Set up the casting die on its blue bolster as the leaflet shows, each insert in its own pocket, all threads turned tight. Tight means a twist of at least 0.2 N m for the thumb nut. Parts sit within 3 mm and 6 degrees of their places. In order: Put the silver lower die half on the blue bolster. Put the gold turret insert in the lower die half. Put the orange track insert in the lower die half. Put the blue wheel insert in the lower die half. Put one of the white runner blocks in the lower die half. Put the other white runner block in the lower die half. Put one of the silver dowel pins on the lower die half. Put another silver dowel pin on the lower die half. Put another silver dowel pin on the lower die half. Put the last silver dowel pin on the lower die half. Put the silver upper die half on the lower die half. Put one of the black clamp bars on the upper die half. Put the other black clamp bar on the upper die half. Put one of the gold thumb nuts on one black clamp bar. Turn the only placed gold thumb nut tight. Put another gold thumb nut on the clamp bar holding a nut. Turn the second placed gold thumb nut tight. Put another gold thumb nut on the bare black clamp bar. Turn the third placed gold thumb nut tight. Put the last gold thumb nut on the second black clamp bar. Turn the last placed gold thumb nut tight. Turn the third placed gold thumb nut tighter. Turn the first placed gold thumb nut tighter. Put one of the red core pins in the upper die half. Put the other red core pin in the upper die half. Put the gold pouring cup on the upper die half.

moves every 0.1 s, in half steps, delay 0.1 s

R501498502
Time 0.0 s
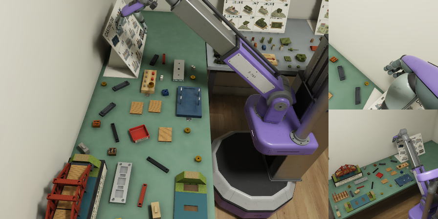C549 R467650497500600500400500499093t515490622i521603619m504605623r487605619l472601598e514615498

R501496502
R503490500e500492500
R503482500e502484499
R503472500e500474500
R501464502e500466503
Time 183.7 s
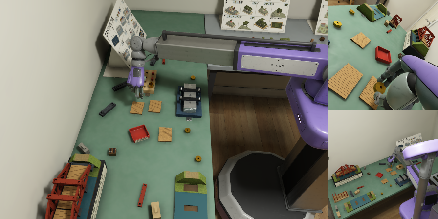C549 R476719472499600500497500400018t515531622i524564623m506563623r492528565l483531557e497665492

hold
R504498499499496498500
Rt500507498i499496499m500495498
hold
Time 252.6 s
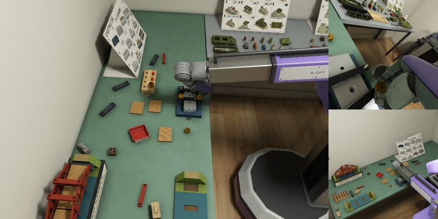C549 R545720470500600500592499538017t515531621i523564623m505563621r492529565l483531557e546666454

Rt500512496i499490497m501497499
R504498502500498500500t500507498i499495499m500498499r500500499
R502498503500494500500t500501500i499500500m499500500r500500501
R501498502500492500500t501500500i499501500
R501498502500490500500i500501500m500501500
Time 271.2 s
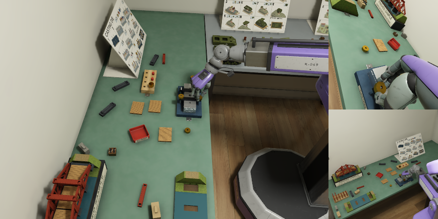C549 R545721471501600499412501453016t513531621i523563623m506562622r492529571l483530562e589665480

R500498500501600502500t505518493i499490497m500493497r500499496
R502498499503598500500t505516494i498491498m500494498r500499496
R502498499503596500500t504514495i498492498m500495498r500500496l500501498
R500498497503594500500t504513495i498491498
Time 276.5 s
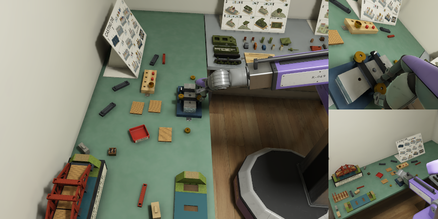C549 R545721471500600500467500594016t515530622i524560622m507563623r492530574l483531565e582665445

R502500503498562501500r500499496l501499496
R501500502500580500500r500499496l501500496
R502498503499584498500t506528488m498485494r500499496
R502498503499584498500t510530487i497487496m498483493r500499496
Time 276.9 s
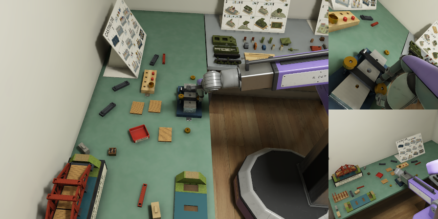C549 R545721471499600500507500600015t509531621i524559622m507563623r492529569l484530560e574665443

R504498505499586498500t513532484i496485495m498481491r500500496l500501498
R502498503499586498500t515533484r500500496
R501498502499586498500t518531486i497486496m498483492
R501498502499586498500t521528487i498488496m498484492r500500497
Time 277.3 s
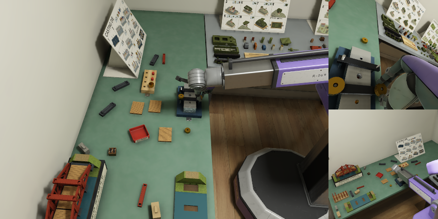C549 R545721471499600500560501580013t503532620i523559622m507562622r492528566l483531557e558666445

R500498503499580498500t522525489m500488494
R500498503499554498500t522520492i497489497m501492497
Rt520515495i497492498m501494498
Rt518511497i497493498m500495498
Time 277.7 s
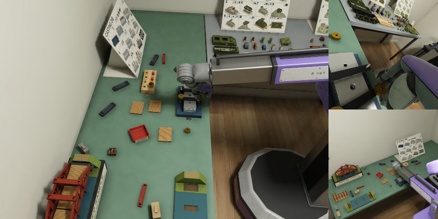C549 R546721471500600500588500547012t503533620i525560622m506561622r492528565l483531557e548666452

Rt517508498i497494498m500496498
Rt515507499i498494499m500497499
Rt507504499i499497499m500499499r500500499
R499498506t494503499i501500500m500499500r500500501
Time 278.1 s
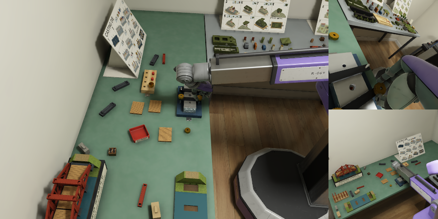C549 R546721471500600500589500546017t512529622i524561623m506561622r492528565l483531557e547666452

Rt493503499m500499500r499500500
Rt495502499i501500500m500500499r500500499
Ri500501500m500500499r500500499
Rt500501499i500502500m500500499
Rt501497499i500505500m500504500r500500501l500500501
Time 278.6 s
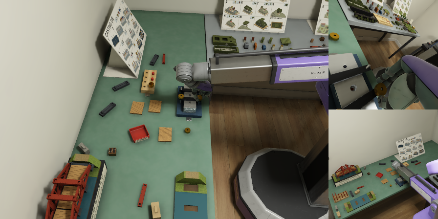C549 R545721471500600500589500546018t505529621i525562623m506563623r492528565l483531557e547666453

Rt506493500i500509500m500509500r500500503l499500502
Rt509490500i499511500m500513500r499502506l499500509
Rt508494501i499508500m500507500r499502508l500500506
Rt504498501r499502507l500501509
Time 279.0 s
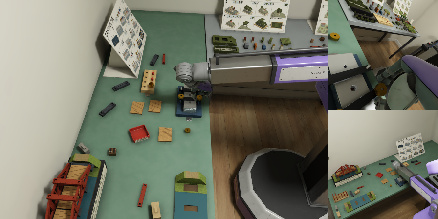C549 R545721471500600500589500546036t511522621i524572624m506573622r492529570l482531562e547666453

Rt502501501i500500499m500499500r500501506l500501506
R501488502r500501503l500501506
R500470500r500501502l500501502
R499464496500484500500l500501502
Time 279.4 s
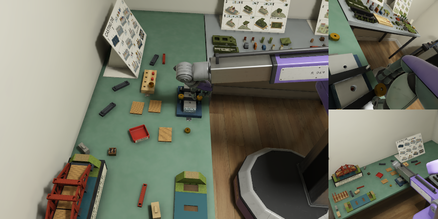C549 R545719471500600500589500546037t514522622i524573623m506574622r492531577l482532569e547665453

R498474487500456500500
R495488479500426500500
R491494472501404502500
R491494467501394502500l500500501
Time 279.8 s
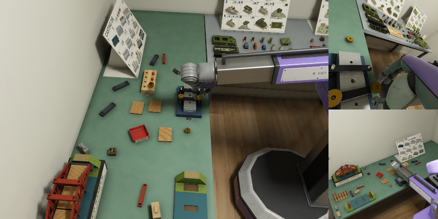C549 R544715468500600499568500573036t515522622i524573623m506574622r491532578l482532570e551661447

R489496466501390502500
R489496466501388502500
R489498466500386503500
R489498466500386503500
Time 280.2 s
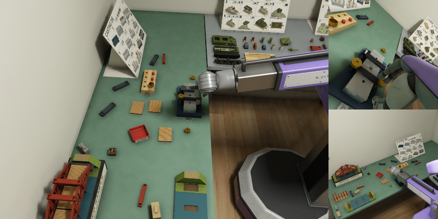C549 R542715462501600500501500600036t515522622i524573623m506574622r491532578l482532570e567660436

R488498467500386503500
R488498467500386503500
R489498468500386503500
R491498467498388501500
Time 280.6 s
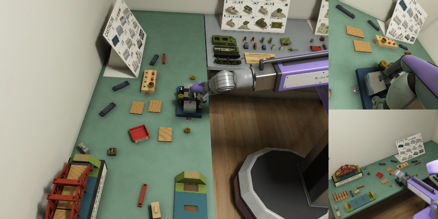C549 R539715456501600500438501579036t515522622i524573623m506574622r491532578l482532570e584660437

R491498467497386502500
R488500467497388502500
R487500470498388504500
R485502469498388504500
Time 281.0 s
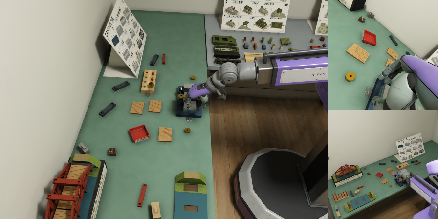C549 R537715448502600501400501505036t515522622i524573623m506574622r491532578l482532570e589659447

R485504469497386502500
R485506466496386501500
R486510468496386501500
R486516468496388501500
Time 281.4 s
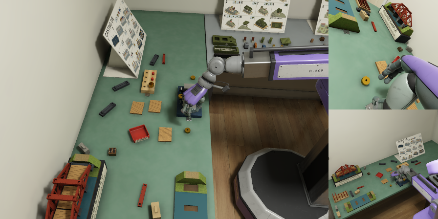C549 R534716442500600502424501435036t515522622i524573623m506574622r491532578l482532570e579661457

R486522468497388500500
R489530468496394498500
R489538471498404497500
R492546479498424497500
